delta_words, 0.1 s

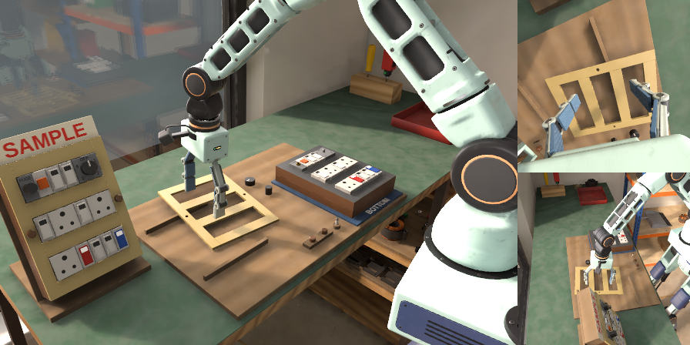R -114 552 869, -5 100 5, -62 -7 78, 109. Base. Camera 611, 1 49 87, 100 -2 0

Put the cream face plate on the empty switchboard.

R down 14 B500500500
